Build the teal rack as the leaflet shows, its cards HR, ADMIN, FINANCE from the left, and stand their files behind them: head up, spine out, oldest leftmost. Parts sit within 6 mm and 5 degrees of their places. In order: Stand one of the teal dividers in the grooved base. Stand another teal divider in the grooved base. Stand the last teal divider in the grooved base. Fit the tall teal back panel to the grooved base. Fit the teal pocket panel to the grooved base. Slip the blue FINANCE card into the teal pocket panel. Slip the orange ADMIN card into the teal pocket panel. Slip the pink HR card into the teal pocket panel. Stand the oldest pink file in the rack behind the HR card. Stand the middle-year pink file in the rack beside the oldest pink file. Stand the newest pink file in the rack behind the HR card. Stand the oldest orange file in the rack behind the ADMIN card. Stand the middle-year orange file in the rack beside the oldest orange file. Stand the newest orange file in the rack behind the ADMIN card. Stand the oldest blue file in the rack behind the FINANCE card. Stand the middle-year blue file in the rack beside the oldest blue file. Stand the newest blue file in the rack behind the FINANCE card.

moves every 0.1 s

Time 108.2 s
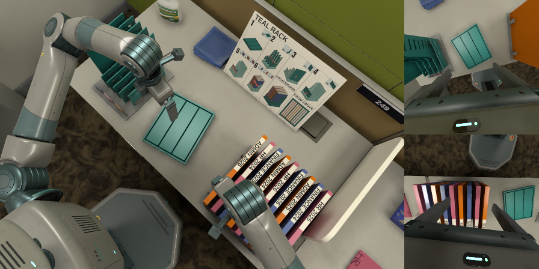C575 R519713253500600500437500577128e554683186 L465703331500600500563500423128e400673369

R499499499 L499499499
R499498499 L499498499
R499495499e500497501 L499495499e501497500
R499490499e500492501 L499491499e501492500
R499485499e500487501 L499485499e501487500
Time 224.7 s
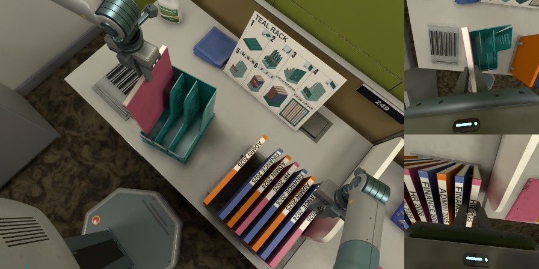C575 R587738247482597482572500431024e551640196 L456689345501600500587499450018e376611375

L497548500e506525501
L498539499e506520500
L498529498e507514500
L499520499
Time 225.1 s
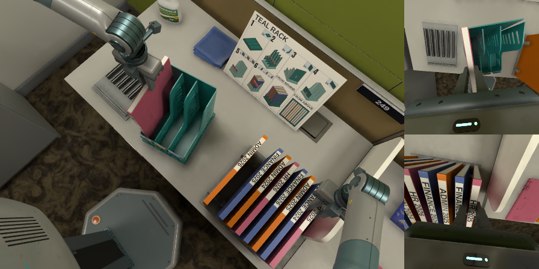C575 R587738248482597481572500431024e551640196 L455705346500600500587499450018e377619375

L499510499
L499503499
hold
hold
R499499499500500500476 L499500499501500500514
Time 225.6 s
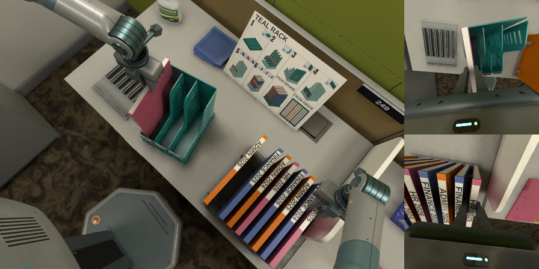C575 R587738247482597482572500431024e551640196 L455708346500600500587500450018e378620375

L499500499501500500504
hold
hold
hold
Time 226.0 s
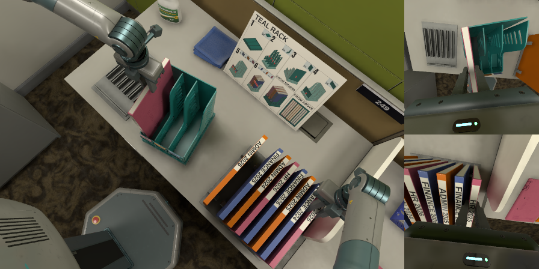C575 R587738247482597481572500431018e551640196 L455708346500600501587500450022e378620375

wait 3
L500499499
hold
hold
R499491499 L500490499
R498481499 L501481498
R497463498503500497500 L509468495499499500500
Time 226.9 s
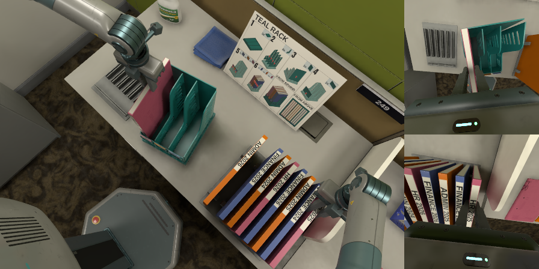C575 R587735248483597482572500431018e551639195 L456705346500600500587500450022e378619375

R495447496506500494500 L518460490497497501500
R494435494510500491500e511457449 L530454484496495502500
R493431492512500490500e507455444 L540450480495493503500
R493430492513500489500 L545450478494492503500
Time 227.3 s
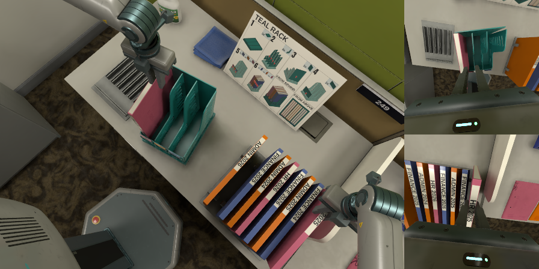C575 R586715246495600494573499431018e555626177 L466690341498600496590500456022e386613374

R493430492513500489500 L548450478494492503500
R493429493512500489500 L547450478494492503500
R492428494512500489500 L547450478494492502500e549477483
R492428495511500490500 L547449478493492502500e549476480
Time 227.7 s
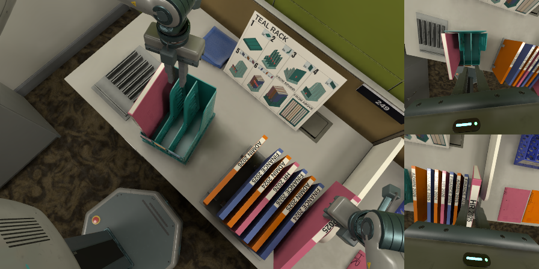C575 R584695244508599508572499431018e553614158 L481675335495599489593501463022e403605370

R492428494511500490500 L547450478493492502500
R493428494511500490500 L547449478493492502500
R493428495511500490500 L547450478494492501500
R493428495511500490500e489480472 L547450478494492501500
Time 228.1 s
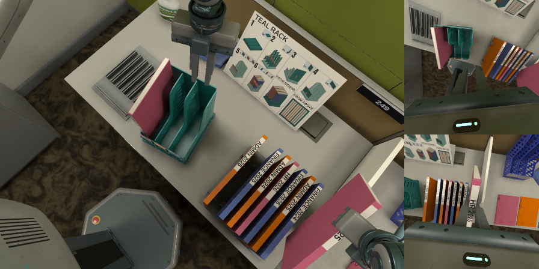C575 R582669242521595522572500431018e550608145 L499657327494598480596501473022e418597362

R493429495511499490500 L546450478494492501500
R491432497511499490500 L546450478494492501500
R486439502511497491500 L546450478494492500500
R476456513511494492500 L545452479494492500500
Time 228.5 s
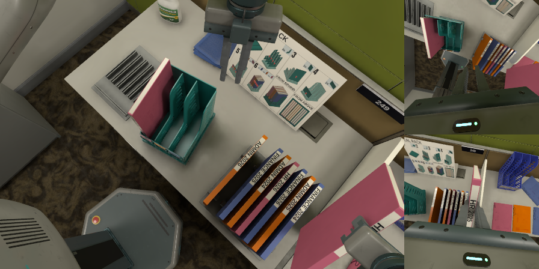C575 R580650241530590533573500432018e546602136 L514642320494596473598501481022e433591351

R465474525511490493500 L543455480494492500500
R455489536511486494500e501502501 L534469482495494500500
R448498543512483495500e503504506 L524485485496496500500
R443503546512481495500e505506510 L512499489
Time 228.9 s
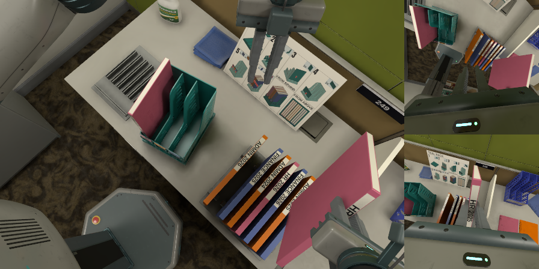C575 R566645253531580551583503445018e545602135 L527631313496594466599501489022e446587338

R441504547512481495500e507508513 L503507492
R440504547512480494500e508509518 L498508495500499499500
R440504547512480495500e509510521
R440505546512480495500e510512524
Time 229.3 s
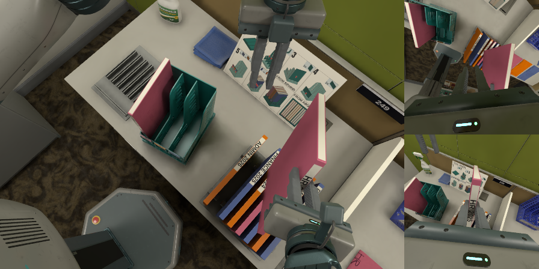C575 R549646267524571566593503463018e548605139 L528633312496594466599500490022e447588338

R441505545512481495500e511514528
R446504541511483495500e510512531
R451504536510485496500e509512529
R462502527508488497500
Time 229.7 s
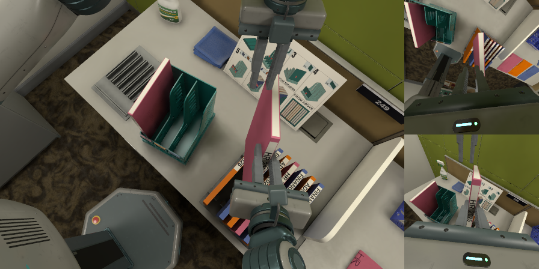C575 R530649283512560579599501484018e551609149 L528633312496594466599500490022e447588338

R473501518505492498500
R485499510503495498500
R492498504
hold
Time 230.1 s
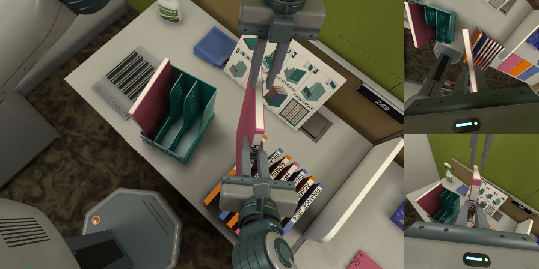C575 R525649286508558581600500490018e552611153 L528633312497594466599500490022e447588338

R498498500502500500500
hold
hold
hold
hold
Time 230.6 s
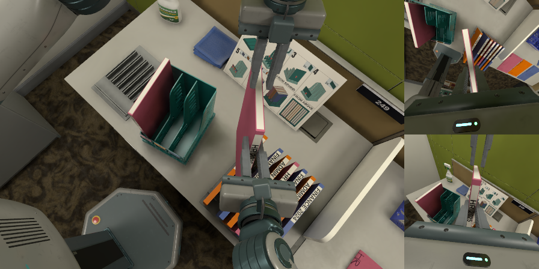C575 R526650286508558581599500490018e552611153 L528633312497594466600500490022e447588338

hold
R497497501 L496499500
hold
L496499501
hold
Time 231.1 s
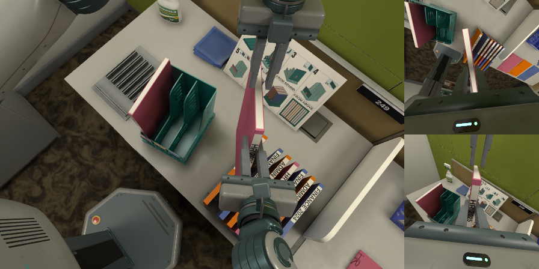C575 R525649286508558581599500490018e552611153 L528633312497594466599500490022e446588339

hold
hold
L497506498500500500508
L497512496
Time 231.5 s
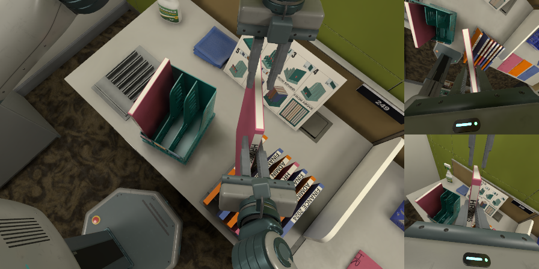C575 R525649286508558581600500490018e552611153 L528634312496594466599500490030e446588339

L497516495
L497514495
L497509496
hold
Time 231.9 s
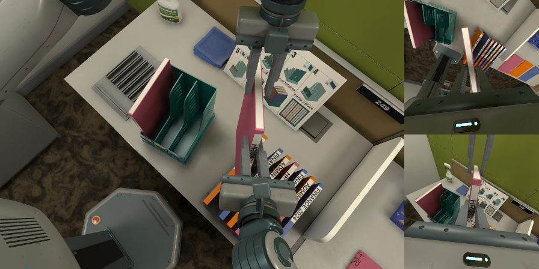C575 R525650286508558581599500490018e552611153 L527639310496594466599500490030e446591340

hold
hold
hold
R498497500502500500500 L497499500499500500470
hold
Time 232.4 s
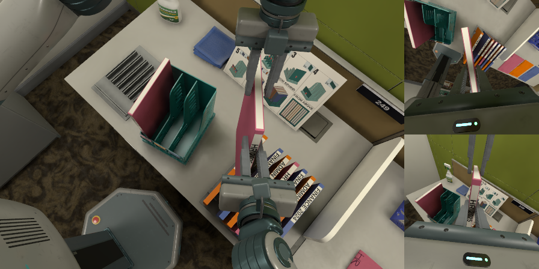C575 R525649286508557581599500490018e552611153 L527639310496594466599500490021e446591340

hold
hold
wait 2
R498498500501500500514
R498498500501500500506
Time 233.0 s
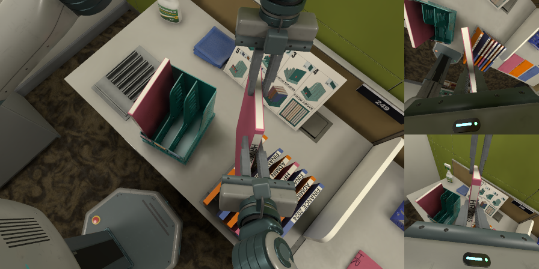C575 R525649286508557581600500490018e552611153 L527639310496594466600500490018e446591341

hold
hold
hold
hold
